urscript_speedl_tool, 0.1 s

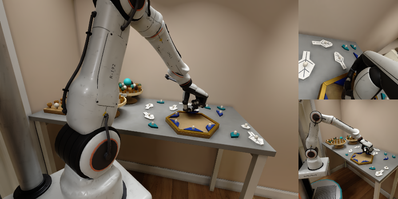R 262 322 762, 4 100 2, 89 -5 45, 0, tips 24 50 154, 26 81 157, 9 62 100, -14 58 89, -30 56 80. Base. Camera 361, 1 32 95, 100 -3 0

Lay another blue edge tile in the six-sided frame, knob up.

speedl(in_tool([-0.004, 0.005, 0.026, -0.09, 0.05, 0.00]), a=5)
rq_move(255)
set_thumb([0.000, 0.000, 0.000])
set_index([0.000, 0.000, 0.000])
set_middle([0.000, 0.000, 0.000])
set_ring([0.000, 0.000, 0.000])
set_little([0.000, 0.000, 0.000])
set_base([0.000, 0.000, 0.00])
